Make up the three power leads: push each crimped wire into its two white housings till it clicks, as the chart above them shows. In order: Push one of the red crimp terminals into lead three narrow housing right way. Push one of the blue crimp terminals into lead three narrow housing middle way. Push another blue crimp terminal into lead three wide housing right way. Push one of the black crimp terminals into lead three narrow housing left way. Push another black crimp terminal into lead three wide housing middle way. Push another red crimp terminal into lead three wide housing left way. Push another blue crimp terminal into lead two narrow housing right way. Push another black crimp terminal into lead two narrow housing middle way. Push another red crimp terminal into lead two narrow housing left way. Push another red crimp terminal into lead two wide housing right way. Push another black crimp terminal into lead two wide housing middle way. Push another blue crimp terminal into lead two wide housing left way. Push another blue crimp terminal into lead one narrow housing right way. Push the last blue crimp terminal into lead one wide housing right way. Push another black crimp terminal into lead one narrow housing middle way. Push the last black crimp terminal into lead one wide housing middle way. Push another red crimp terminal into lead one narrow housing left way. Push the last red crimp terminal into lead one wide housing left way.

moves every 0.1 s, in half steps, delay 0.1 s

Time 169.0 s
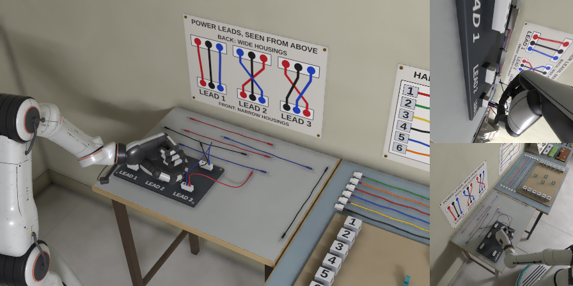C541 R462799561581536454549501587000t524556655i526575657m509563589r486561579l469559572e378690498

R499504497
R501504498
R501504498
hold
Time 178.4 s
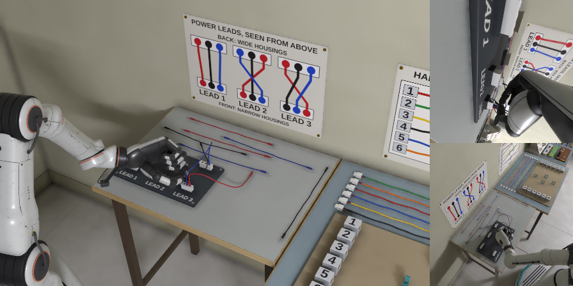C541 R462802562581537454549501587000t524556655i527576657m509562605r486557594l470556584e379691501

Rt501503498i501495497m500500499r500500499l500500499
Rm500500498r500500497l500500498
Rt501504497i501493496m500500496r500500496l500501497
Rt501506497m500500496r500501496l501501497
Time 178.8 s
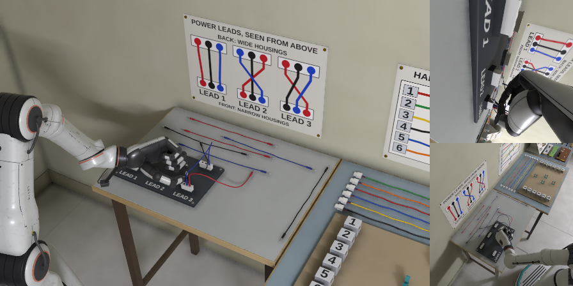C541 R462802562581537454549501587000t524557655i527575657m509562604r486557592l469556583e379691501

R501498498504500498500i501493496m500500496r500501497l501501497
R499500497509498496500t501507497i501492496m500500497r500501497
R499500497509498496500t501508497l500500498
R499498495t501508496i502491495m500500498
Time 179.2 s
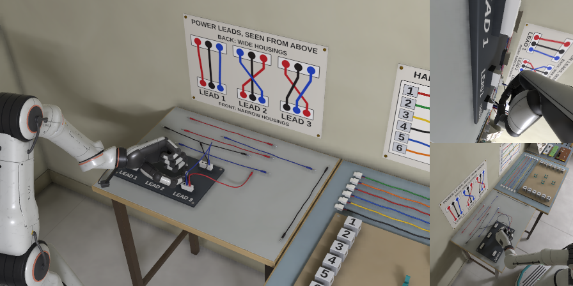C541 R462803562581538456549498587000t524557655i526575657m509562599r486558588l470557580e379691501

Rt501509496r500500499
R499500495t501509495i502490494
Rt501510495i502489494r500501499l501500499
Rm500500499
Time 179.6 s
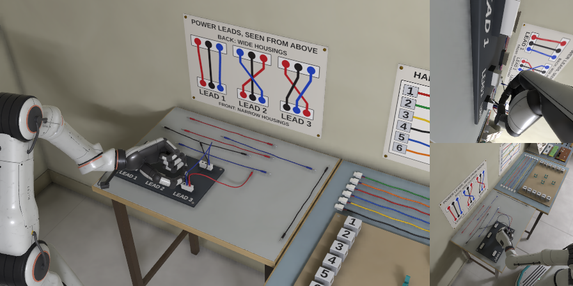C541 R462803561582538457548495587000t524557655i527575658m509562597r486558587l469557578e379691501

R501500498t502511494i503488493r500501499
R503500499
Rt502512494i502487492m500501499
R500500496i500486491r500500499l500501499
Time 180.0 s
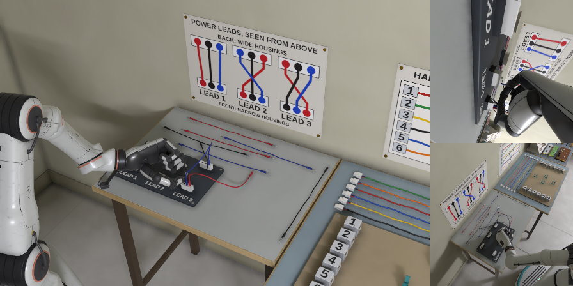C541 R462803561582538457548496587000t525557655i530575658m509562596r486559586l470557578e379691501

R499500495t501513493i498485490
R499500495t502512494i497490494m500500499r499500499
R498500496r499500499
R500500500t504513493i498488492m500500499l501500499
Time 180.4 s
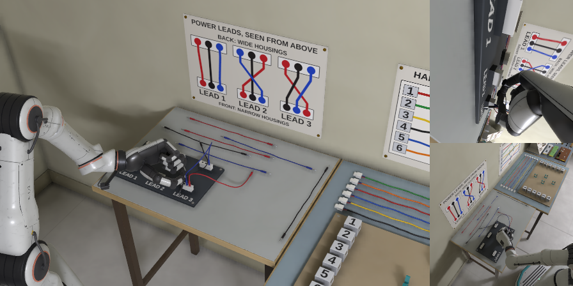C541 R462803561582538457548496587000t523560653i532571656m509563595r486559585l469558577e379691501

R502502501t505514493i501486491m500500499r500501499
R502502501i502485491m500500499r500501499
R501502498t506515492i503485490m500500499r500501499l500500499
R499502497t506516492i503484490m500500499r500500499
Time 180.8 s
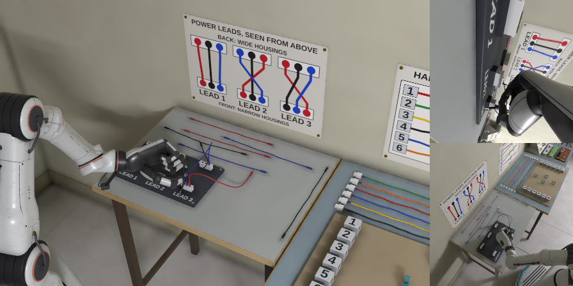C541 R462804561582538457548496587000t521559654i527572657m509563594r486559584l470558576e379691502

R499502495i504484489r500500498
R499502495t506517491i503483489m500500499
Rr500501499l501501499
R501502498t507518490i504482488m500501499r500501499
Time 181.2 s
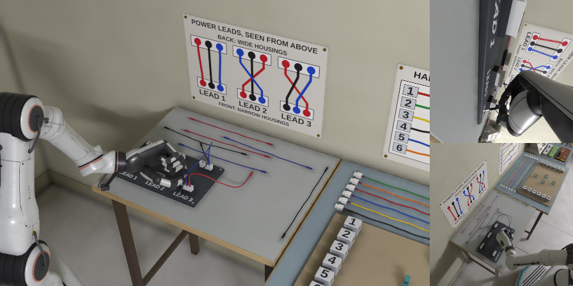C541 R462804561582538457548495587000t521559654i527572657m509563593r486559582l469558575e379691502

Rm500501499
Rt506519490i503481487m500500499l500500499
Rt507520489i504481487m500500499r500500499
Ri504480486m500500499
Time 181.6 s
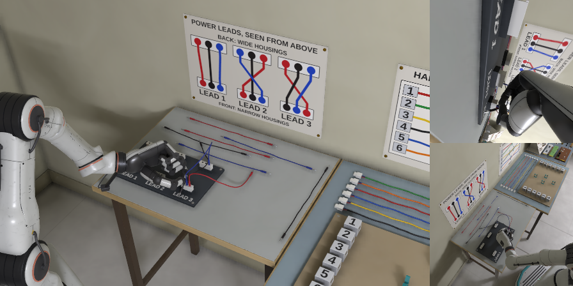C541 R462805561582538457548496587000t521559653i527572656m509563592r486560582l469559574e379692502

Ri504480486m500500499r499501499
Rt507521488m500500499r499501499
Ri504479485m500500499l500501499
Rt507522488m500501499r500501499
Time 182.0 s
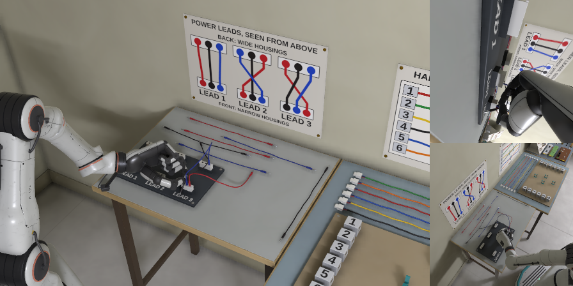C541 R462805561582538457548496587000t520560653i527572656m509563590r485561581l469559573e379692502

Rr500501499
R501498498t507519489i504482487m500500501r500499500l501499500
R501496498t505508495i501493494m500498506r500497504l501499502
Rt504495500i499507499m499499508r500497510l501498506
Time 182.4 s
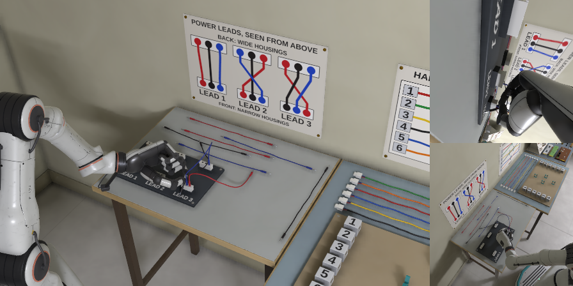C541 R462805561582538457548496587000t520560653i527572656m510564590r486560580l469559573e379692502

R501496498t504490501i499512500m499499511r500498512l501498507
Rr500499508
R499496497i499506501m500499507
R499496497m500500503r500500502l500500502
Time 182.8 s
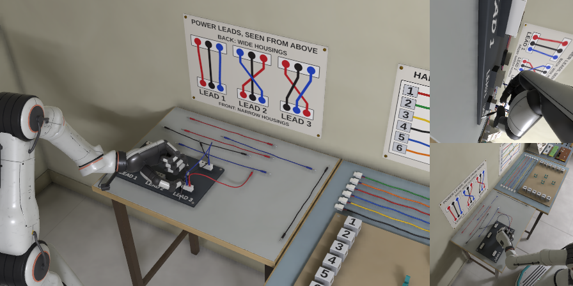C541 R462804561582538457548496587001t524551654i526584656m509562602r486557592l469557580e379692502

R498496499m500500502l500500502
R500496500l500500502
R502492501497500501500l501500502
R502492501496502502500
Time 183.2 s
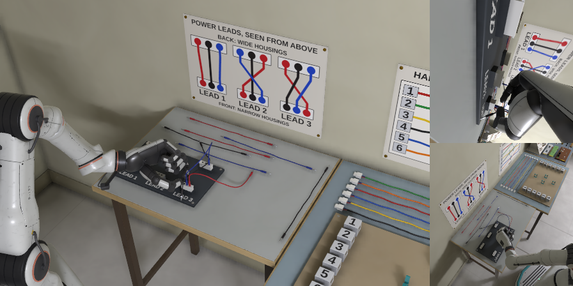C541 R462804561582538457548496588002t524549654i526585656m509562605r486557594l469557582e379691502

R501492503495502504500l501499501
R501492503496500502500l500499501
hold
hold
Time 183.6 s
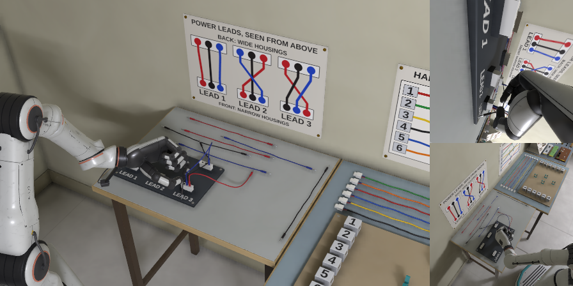C541 R462802562581538455549500587002t524549654i526585656m509562605r486557594l470556584e379691501

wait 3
R493498500t500498500i500501500
R485492505499500502500
R479480504493500503500
R480470498487500506500
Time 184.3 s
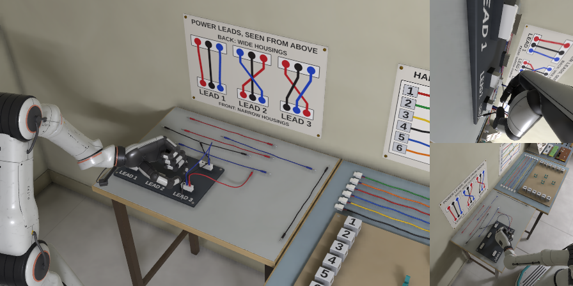C541 R460802563581538455549500587004t524548654i526585656m509562605r486557594l469556584e378691500

R484472492474502517500
R488478493462504529500
R490482494459500538500
R491486492463496543500
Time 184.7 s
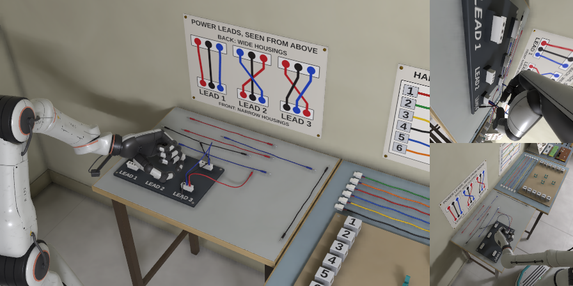C541 R457796562576537447548523585005t524547654i526586656m509562605r486557594l469556584e376688495

R493486489468488546500
R494488487474482547500
R494488487483478548500
R494490487490474548500
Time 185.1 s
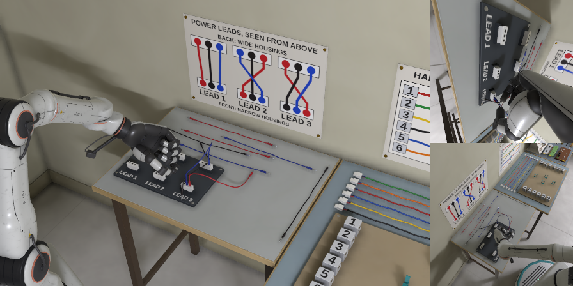C541 R454795559568545442528558577005t524547654i526586656m509562605r486557594l469556584e377687490

R495490485498470543500
R496492484503466537500
R495492481510464534500
R496494479514466527500
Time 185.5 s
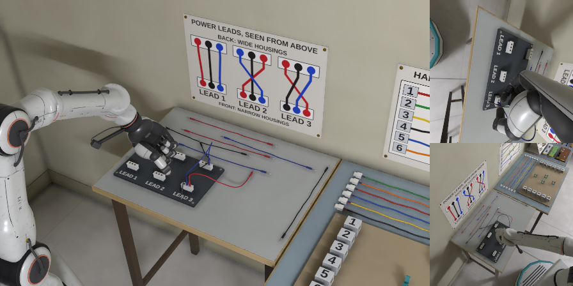C541 R452794558563563455489565575005t524547654i526586656m509562605r486557594l469556584e377684481

R496496479517468522500
R498498480521468515500
R498500480523470509500
R498504480522472506500
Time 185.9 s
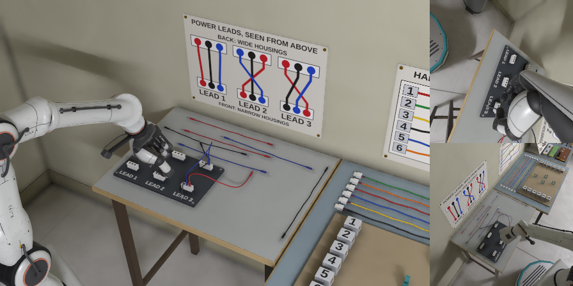C541 R451794556561577481459551575005t524547654i526586656m509562605r486557594l469556584e373682470

R500510481523474500500
R503514483522478494500
R504516486520480493500
R510524492516482493500
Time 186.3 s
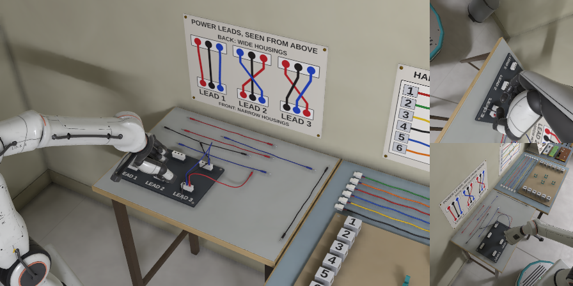C541 R450796554563578507444539573005t524547654i526586656m509562605r486557594l469556584e368682463

R515534495509486493500
R511526497505492496500
R505510499
hold
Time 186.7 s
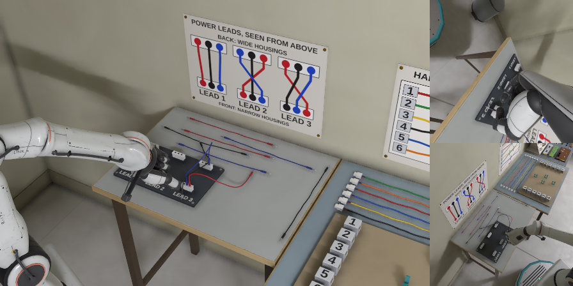C541 R453801554564574520438535570005t524547654i526586656m509562605r486557594l469556584e370682465

hold
hold
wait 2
R506508501
R511518504
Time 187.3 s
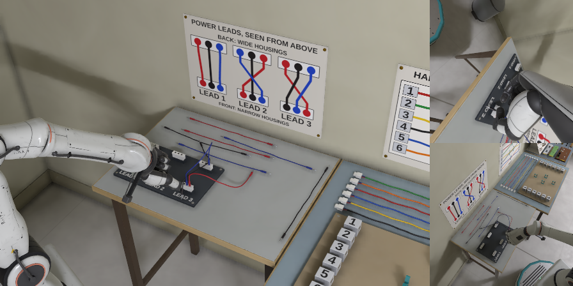C541 R453801554564574520438535570005t524547654i526586656m509562605r486557594l469556584e370682465

R514524504498498499500
R514520504
R512516503
R510510503502500501500
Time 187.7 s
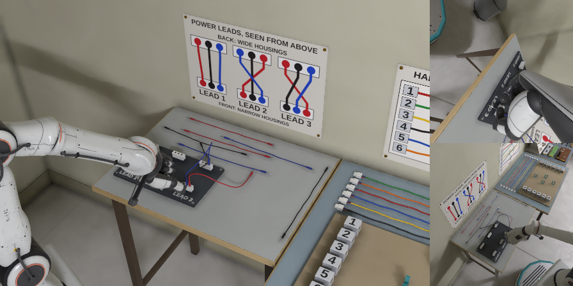C541 R456806555565574520437536569005t524547654i526586656m509562605r486557594l469556584e374682469

R508508502
R509508501
R509510501
R508510502
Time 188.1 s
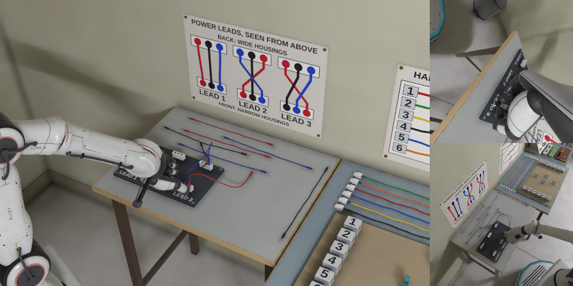C541 R458809556564574520437535569005t524547654i526586656m509562605r486557594l469556584e377683471

R506506501
hold
hold
hold
hold
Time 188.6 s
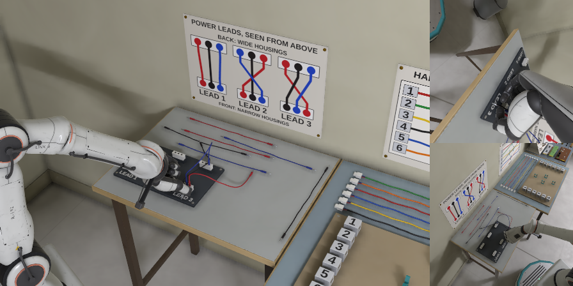C541 R459810556564574521437535569005t524547654i526586656m509562605r486557594l469556584e379683472

R498496499
R497494501
hold
hold
R501498498
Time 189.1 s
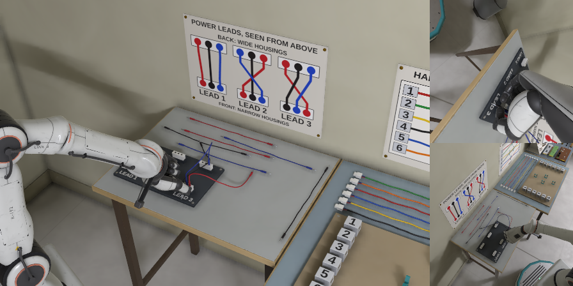C541 R459809557564574521437535569005t524547654i526586656m509562605r486557594l469556584e379683472

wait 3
Rt500505500i500495500
hold
Rt500505500i500495500
Rt500503500i500495500
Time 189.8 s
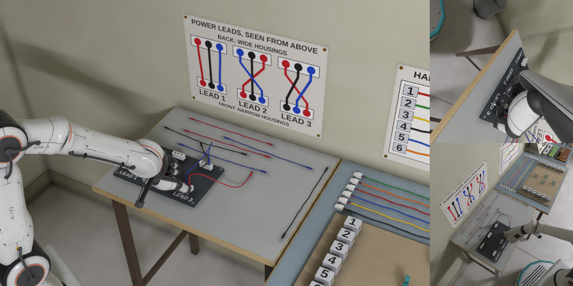C541 R459809557564574521437535569000t524552654i526582657m509562605r486557594l469556584e379683472

Rt500502500i501495500
Rt500503500i501495500
Rt500503501i501495500
Rt500504500
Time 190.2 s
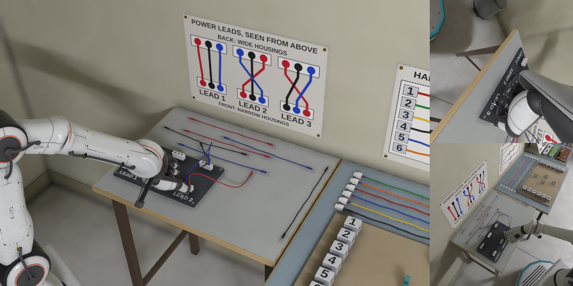C541 R459809557564574521437535569000t524555654i527576657m509562605r486557594l469556584e379683472

Rt500499500i500499500
Rt500502497i500496497m500500499r500500498l501500499
Rt501506496i501494495m500500496r500500496l501501496
Rt501508496i501492495m500500495r500500496
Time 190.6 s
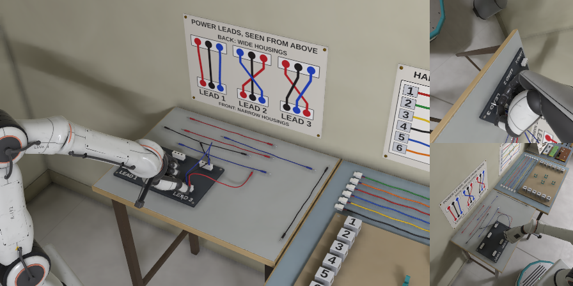C541 R459809557564574521437535569000t524555654i526575657m509562604r486557593l470556584e379683472

Rm500500495r500500496l501501496
R498492499501500498500t502509496m500500495r500500496l501501497
R496480500502500497500i502492495m500500496r500500496l501501497
R493472503500504500500m500500496r500501496l500501497
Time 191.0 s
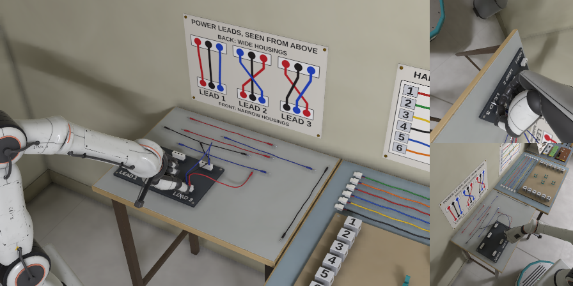C541 R459808557565573521437535570000t524555654i526575657m509562597r486557588l470557578e378683472

R494474506492510509500m500500496r500501496l500501497
R498480508485516514500t501509495m500500496r500501496l500501497
R500482507482520515500m500500496r500501496l500501497
R499484506479524511500
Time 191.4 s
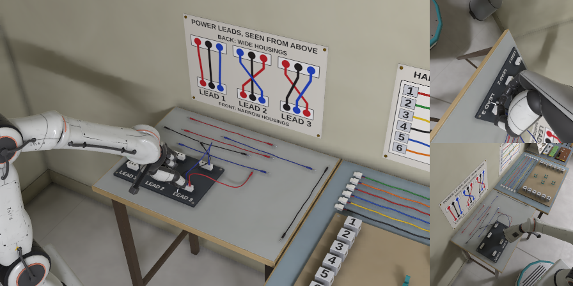C541 R458803558561578510441537572000t525555654i527575656m509562592r486558583l470559574e377683471

R498486508477526507500m500502498r499502498l500501498
R497488510476526504500
R498490508478530498500
R498492508477532491500m500500499r500502499
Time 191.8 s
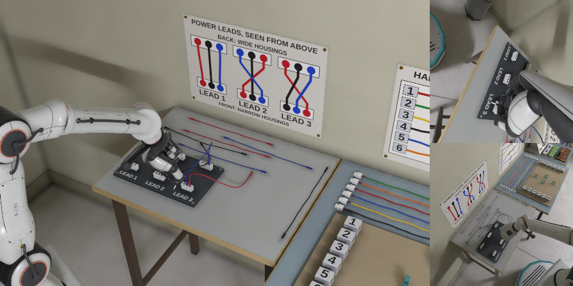C541 R457801558557581485454547575000t525555654i527575656m509564590r486560580l469560572e380684476

R497492510479534485500
R494492510482536480500
R494494510488534474500
R497494510492534467500
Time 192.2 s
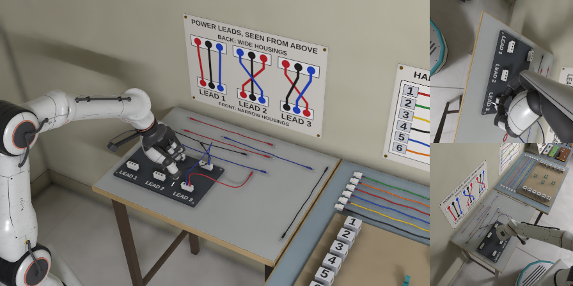C541 R457799559558570458481562576000t525555654i527575656m509564589r486561579l469560572e381685483

R498496508497534463500
R499496509504530458500
R501498510509528454500
R502500508515524451500
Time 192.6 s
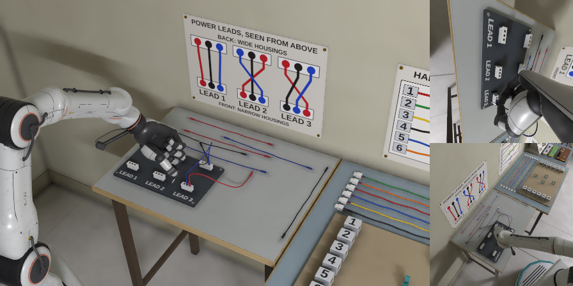C541 R458797560562553442519561577000t525555654i527575656m509564589r486561579l469560572e380687490

R503502507522518452500
R505502503530512453500
R508504502534506455500
R508504502538500460500
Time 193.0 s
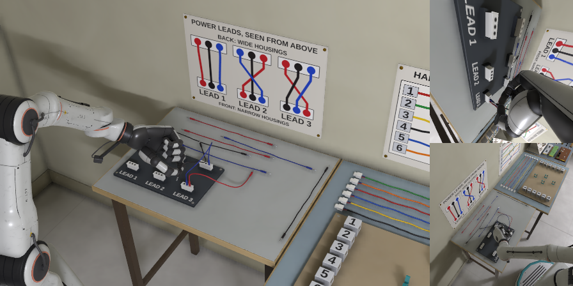C541 R459796562570541442547533582000t525555654i527575656m509564589r486561579l469560572e378688495

R509504501542496465500
R508504498532494477500
R505504496513496489500
hold
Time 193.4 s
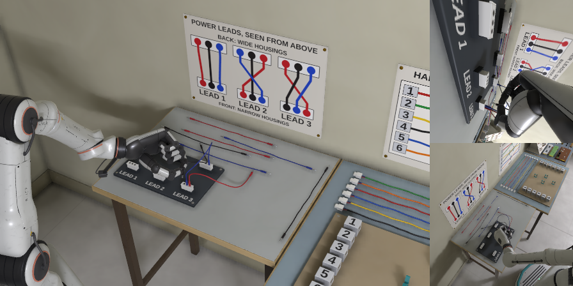C541 R462797564580540455549500587000t525555654i527575656m509564589r486561579l469560572e377689497

hold
hold
R499498497
hold
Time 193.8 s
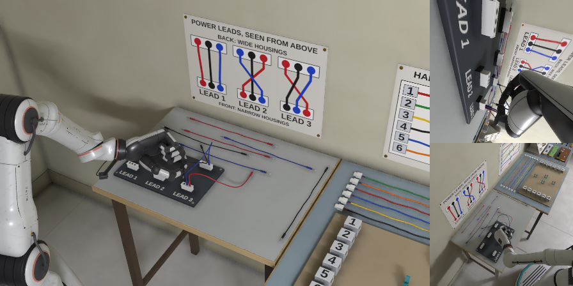C541 R462797564580539455549500587000t525555654i527575656m509564589r486561579l469560572e378689497

hold
hold
R500502496498500499500
R501504491498498496500
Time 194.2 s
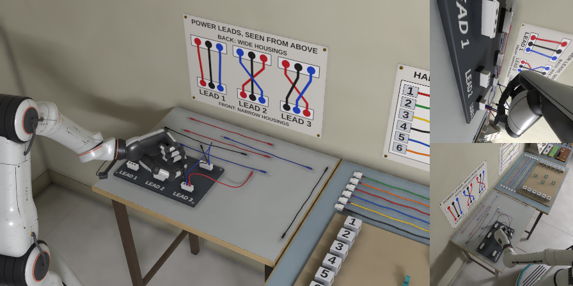C541 R462797564580539455549500587000t525555654i527575656m509564589r486561579l469560572e378689497

R502506489499498495500
R502506489499500497500
R502506489
R501506491
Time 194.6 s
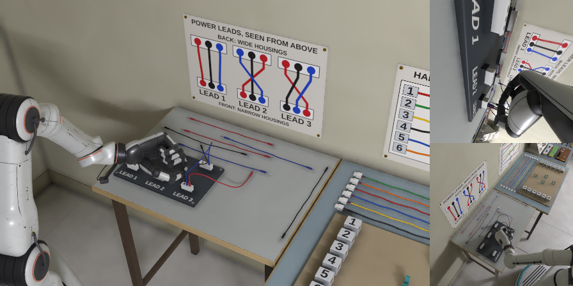C541 R462799562582536455548500587000t525555654i527575656m509564589r486561579l469560572e378690498

R500506496
R499504497
R499502497
R499504497
